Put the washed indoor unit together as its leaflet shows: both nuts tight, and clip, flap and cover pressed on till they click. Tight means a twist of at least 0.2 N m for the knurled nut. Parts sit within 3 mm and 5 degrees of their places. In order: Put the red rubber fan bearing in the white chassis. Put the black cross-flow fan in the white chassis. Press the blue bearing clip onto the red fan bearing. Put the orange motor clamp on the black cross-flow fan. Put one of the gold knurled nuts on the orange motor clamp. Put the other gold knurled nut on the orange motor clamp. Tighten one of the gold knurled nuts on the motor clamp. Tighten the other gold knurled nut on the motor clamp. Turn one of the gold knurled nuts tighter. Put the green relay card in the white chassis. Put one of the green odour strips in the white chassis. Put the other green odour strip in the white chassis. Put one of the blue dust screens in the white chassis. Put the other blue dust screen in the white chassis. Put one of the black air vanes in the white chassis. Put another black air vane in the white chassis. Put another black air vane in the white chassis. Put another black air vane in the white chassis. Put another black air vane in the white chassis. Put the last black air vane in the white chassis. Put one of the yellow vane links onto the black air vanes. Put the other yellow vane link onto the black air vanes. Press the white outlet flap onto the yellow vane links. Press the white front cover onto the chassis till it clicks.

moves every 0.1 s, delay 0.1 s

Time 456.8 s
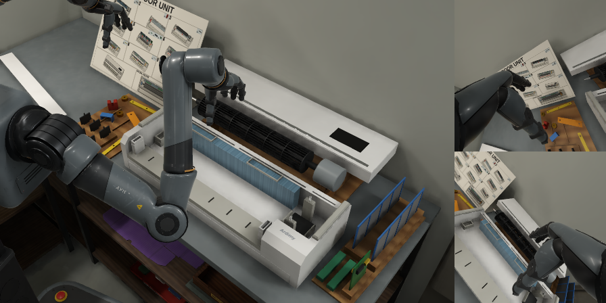C544 R495692490500600501542499591096t517487622i529606624m506607625r482607621e465717419 L414696582500600499459499409096t517513622i529394623m506393625r482393621e315659559

hold
R500502500 L500502500
R500506500e500506500 L500506500e500506500
R500512500e501513500 L500513500e500513500
R500518500e501519500 L500519500e500519500
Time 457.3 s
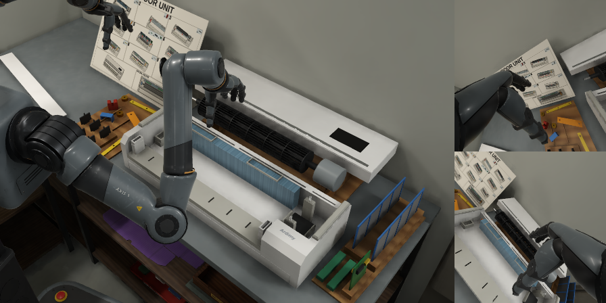C544 R495694490500600501542499591096t517487622i529606624m506607625r482607621e465718419 L414698582500600499459499409096t517513622i529394623m506393625r482393621e315661559

R500523500e499523500 L500523500e500522500
R500527500e496525498 L500527500e499524500
R499523500e498522499 L500523500e500522500
R499521500e499521499 L500521500e500521500
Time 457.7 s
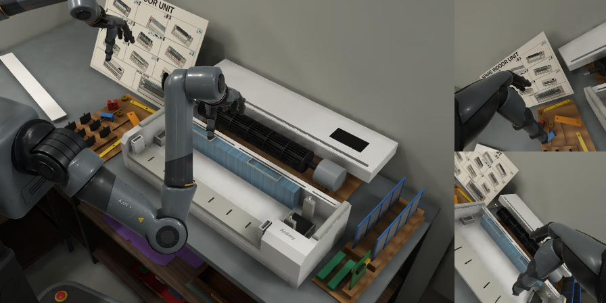C544 R495705490500600501542499591096t517487622i529606624m506607625r482607621e465727418 L414709582500600499459499409096t517513622i529394623m506393625r482393621e315670559

R500519500e501520500 L499519500e500520500
R500521500e500521500 L499521500e500521500
R500519500e500520500 L500519500e500520500
R500519500e500519500 L500519499e500519500
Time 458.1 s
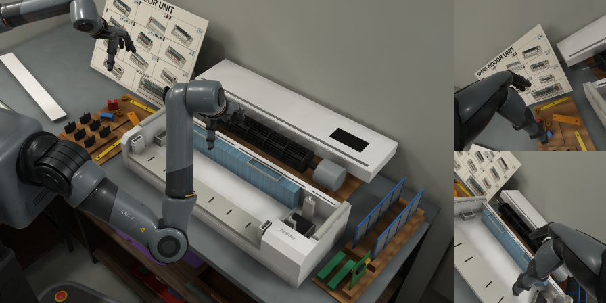C544 R495714490500600501542499591096t517487622i529606624m506607625r482607621e464737418 L414718582500600499459499409096t517513622i529394623m506393625r482393621e315679559

R500519500e500519500 L500519500e500519500
R500519500e500520500 L500519500e500519500
R500519500e500520500 L500519500e500519500
R500519500e500519500 L500519500e500519500
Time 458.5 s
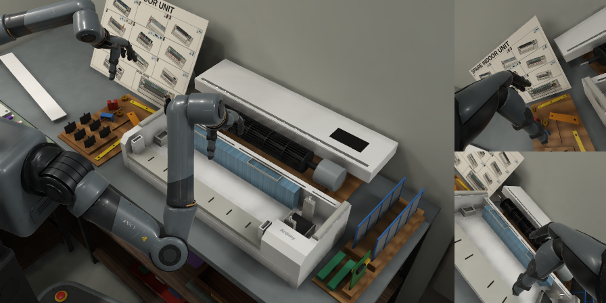C544 R495723490500600501542499591096t517487622i529606624m506607625r482607621e464745418 L414727582500600499459499409096t517513622i529394623m506393625r482393621e315688559

R500518500e500519500 L500518500e500519500
R499518500e501518500 L500518500e500519500
R499515500e503517502 L500515500e500518500
R500509500e504512502 L499509500e500513500
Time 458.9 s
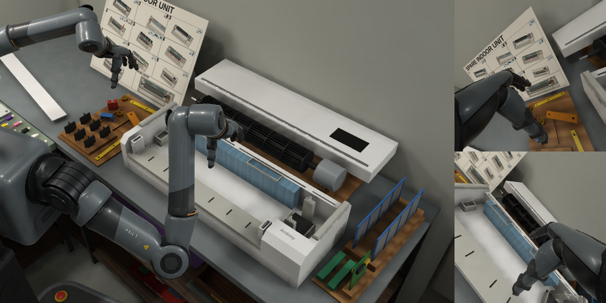C544 R495731490500600501542499591096t517487622i529606624m506607625r482607621e465754418 L414735582500600499459499409096t517513622i529394623m506393625r482393621e315696559

hold
hold
hold
hold
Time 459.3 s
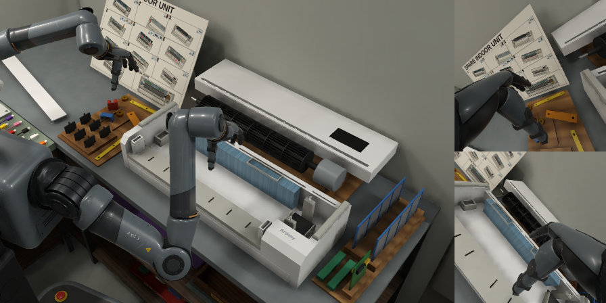C544 R495732490500600501542499591096t517487622i529606624m506607625r482607621e466756419 L414736582500600500459499409096t517513622i529394623m506393625r482393621e315699559

hold
hold
Rm500491501r500497501
Rm500466493r502477499
Rm500445472r505443481
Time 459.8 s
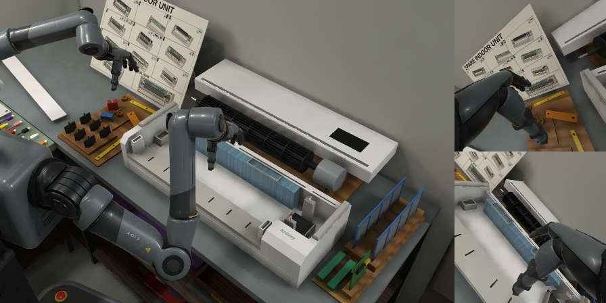C544 R495732490500600501542499591096t517487622i529606624m506605625r482606621e466757419 L414736582500600499459499409096t517513622i529394623m506393625r482393621e315699559

Ri500499500m500450457r505440456
Rm500472462r502461451
hold
hold
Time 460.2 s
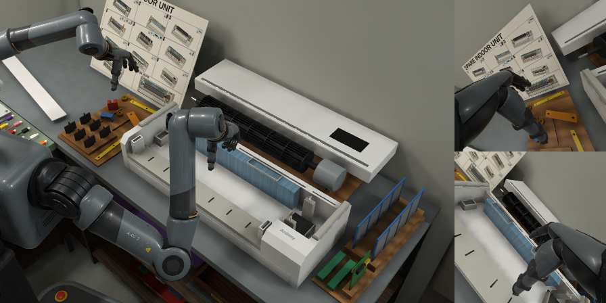C544 R495732490500600501542499591072t517487622i529605624m506546585r487541582e466757419 L414736582500600499459499409096t517513622i529394623m506393625r482393621e315699559

Rm500500495r500500494
Rm500500496
L501500499499500499500
L502500497498499497500
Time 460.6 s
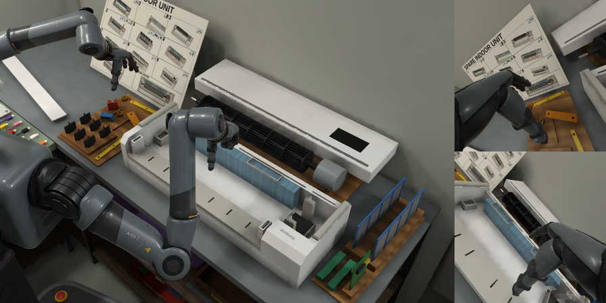C544 R495732490500600501542499591071t517487622i529605624m506544576r487540568e466757419 L414736582500600499459499409096t517513622i529394623m506393625r482393621e315699559

L502500495496497495500
L503500494494496492500e494500500
L505500492491495490500e492500500
L506499490488493488500e493504501
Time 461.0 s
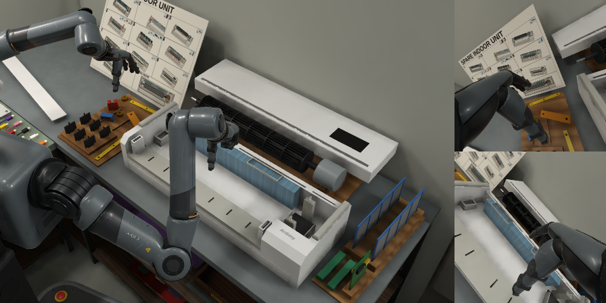C544 R495732490500600501542499591071t517487622i529605624m506544575r487540567e466757419 L416736579508600494462497407096t517513622i529394623m506393625r482393621e313700559

L506498488486491486500e491505501
L507496486484490484500e487503500
L507493485481488482500e486504500
L507489485478486481500e486505500
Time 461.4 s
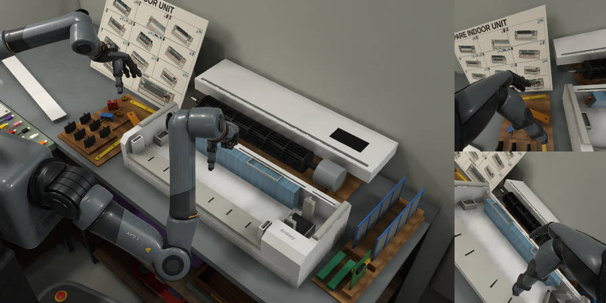C544 R495732490500600501542499591071t517487622i529605624m506544575r487540567e466757419 L419735573530592476473484405096t517513622i529394623m506393625r482393621e309701559

L507486485475484480500e486508500
L506483485471482479500e483507499
L504479487468481479500e481505498
L502476490465480480500e482507498
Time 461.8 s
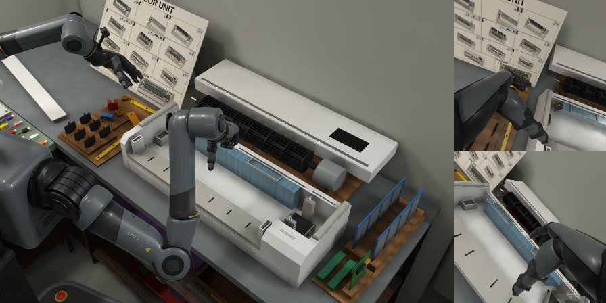C544 R495732490500600501542499591071t517487622i529605624m506544575r487540567e466757419 L424728566563565457487455412096t517513622i529394623m506393625r482393621e303704559

L500472493461479480500e480506497
L498470497457477480500e478505496
L494469502454476481500e478506495
L491468507451476482500e479508495
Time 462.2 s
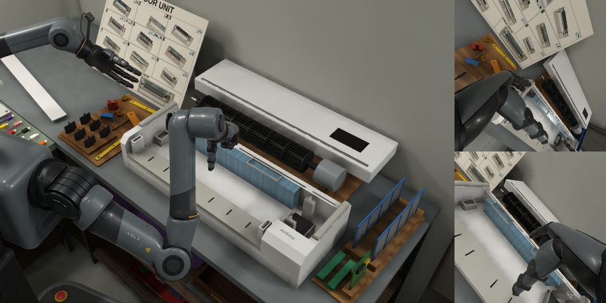C544 R495732490500600501542499591071t517487622i529605624m506544575r487540567e466757419 L425715563590515459491415448096t517513622i529394623m506393625r482393621e294706558

L488470512449477483500e480508494
L485470516446478483500e478506493
L483469517441479481500e478506492
L485465515438481479500e482503492
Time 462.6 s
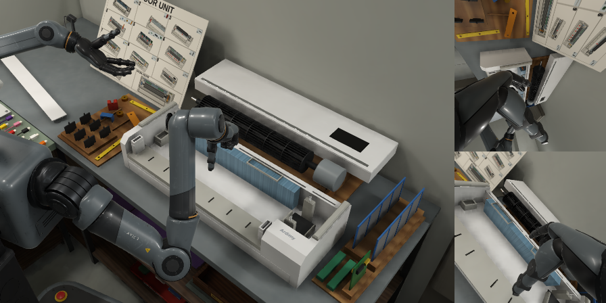C544 R495733490500600501542499591071t517487622i529605624m506544575r487540567e465757419 L420699569596474501474405517096t517513622i529394623m506393625r482393621e285709555

L487466514438484478500e485503494
R500500499 L487471516439486478500e488503494
L486480521439486480500
L483487528441485481500
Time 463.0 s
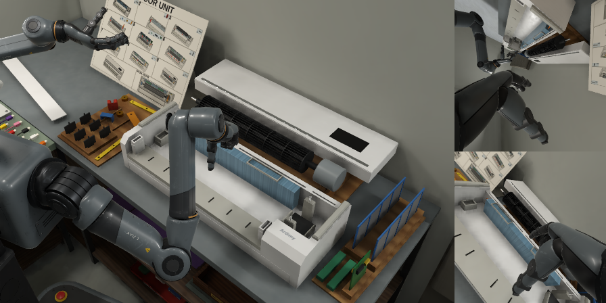C544 R495732490500600501542499591071t517487622i529605624m506544575r487540567e465757419 L413684578579474555439467572096t517513622i529394623m506393625r482393621e278709552

L477486535447483481500
L471487539453480482500e490498494
L467493539456478485500e490498494
L466504534458479488500e489496493
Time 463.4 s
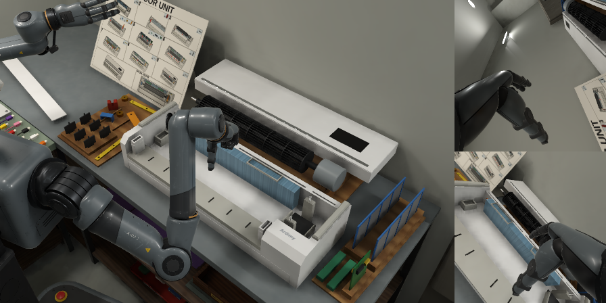C544 R495732490500600501542499591071t517487622i529605624m506544575r487540567e466757419 L403680594559513580424542549096t517513622i529394623m506393625r482393621e273708550

L466513527460479490500e490494493
L467520520461479492500e491496494
L469526512463481494500
L471531504465482496500
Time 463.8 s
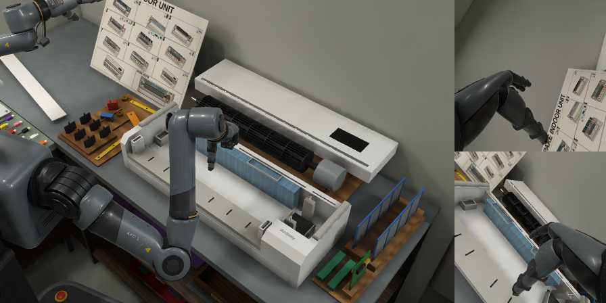C544 R495732490500600501542499591071t517487622i529605624m506544575r487540567e465757419 L387686607539556573426566488096t517513622i529394623m506393625r482393621e269706547

L473531496467483499500e493494494
L474530491469484501500e495494495
L473527487472485503500e494493494
L472520486476486504500e493495494
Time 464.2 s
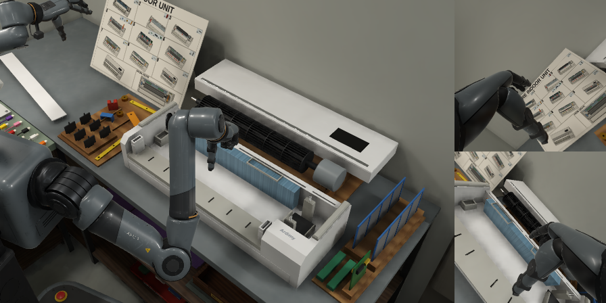C544 R495732490500600501542499591071t517487622i529605624m506544575r487540567e465757419 L374701605525586544438549439096t517513622i529394623m506393625r482393621e265703544

L471513485480488505500e494495494
L471507486484490507500
L473503486486491507500
L477501486488493506500
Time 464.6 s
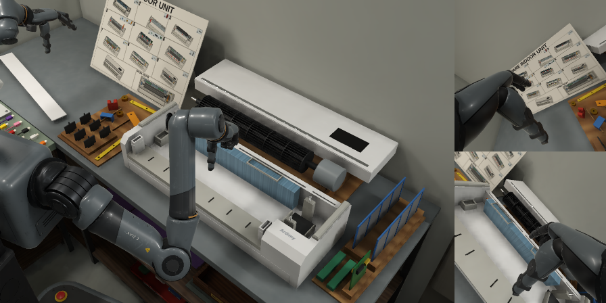C544 R495732490500600501542499591071t517487622i529605624m506544575r487540567e465757419 L361709598512597519449522417096t517513622i529394623m506393625r482393621e262700540

L481500486490494506500e497495496
L484500488492496505500e499500499
L487500491494497504500e498499498
L491500494496498503500
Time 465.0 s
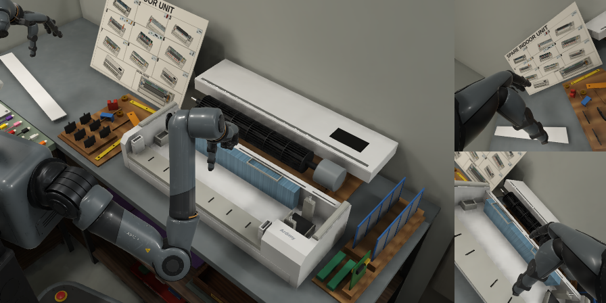C544 R495732490500600501542499591071t517487622i529605624m506544575r487540567e465757419 L352709591503600504457505410096t517513622i529394623m506393625r482393621e260698538

L496499496498499502500
L499500498
hold
L500500500
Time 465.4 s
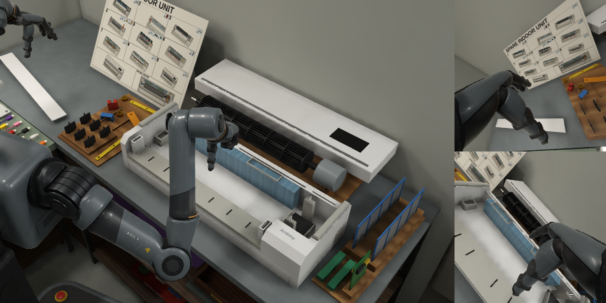C544 R495732490500600501542499591071t517487622i529605624m506544575r487540567e465757419 L349709589500600500458500409096t517513622i529394623m506393625r482393621e260697538

hold
R500498500t500502501i499494502
R499487501501502500500t500507502i499487502e507488495
R498475504501504501500t500511502i499484501e514473487
R490473517502507502500t500510501e517460484
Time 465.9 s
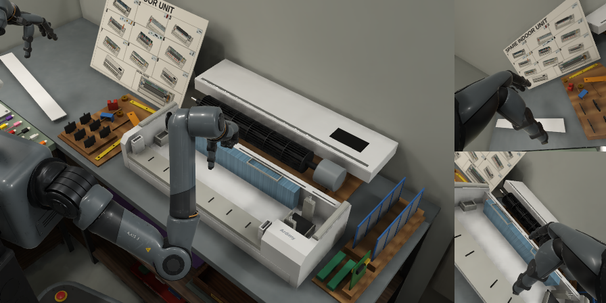C544 R495730490500600501543499590065t517489623i528599625m506544575r487540567e467754418 L349709589500600500458500409096t517513622i529394623m506393625r482393621e260697538

R482479531504510503500t500512500i499491499e516454484
R476493540504510503500t500510500i500496500e513457490
R473506544504510503500t500511500i500495500e510469500
R473511546504510504500t500502500i500496500
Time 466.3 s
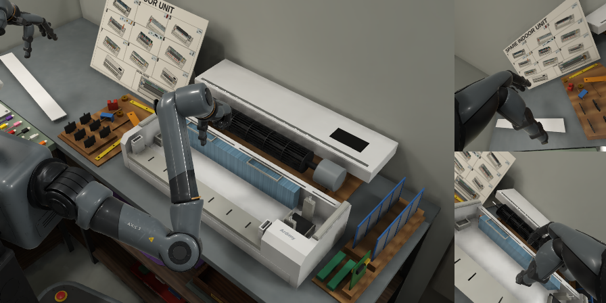C544 R488722502497600505554498584044t517504624i527585625m506544575r487540567e474736412 L349709589500600500458500409096t517513622i529394623m506393625r482393621e260697538

R473511546505509503500t501515499i499482498m500500498r500500498
R473512545505509503500t500501500i500497500m500501500r500500499e510474521
R472512546505510503500t500501500m500500501e510473527
R472511546505510503500t499498500m500500501r500500501e510478536
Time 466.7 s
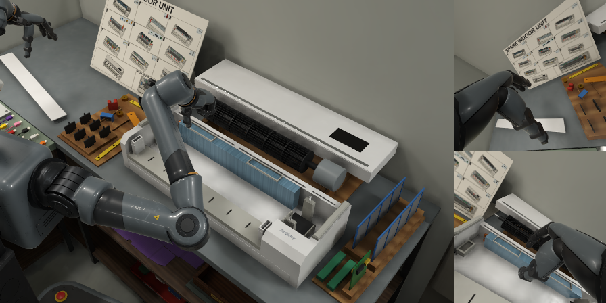C544 R476727522493599511566497575027t518515624i526573624m506544574r487540566e479723418 L349709589500600500458500409096t517513622i529394623m506393625r482393621e260697538

R472512544505509503500i500503500e508495544 Le501502501
R471512544505509503500
R468511544505509503500e501512555
R466513542504509503500e496513555
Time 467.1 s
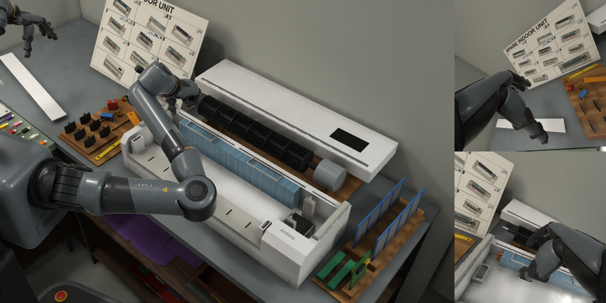C544 R464732542491598518577496564033t517513624i527580625m506544575r487540567e482719438 L349709589500600500458500409096t517513622i529394623m506393625r482393621e260697538

R465512541504510503500
R463512539504510503500
R462513537504509503500
R461513536504509502500
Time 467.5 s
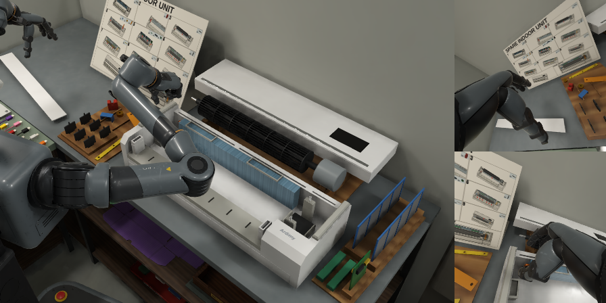C544 R449737560489596524586497552033t517513624i527580625m506544575r487540567e478725462 L349709589500600500458500409096t517513622i529394623m506393625r482393621e260697538

R461512534504510502500
R459512533504510503500e472505542
R458513532504509503500
R458513530504509503500
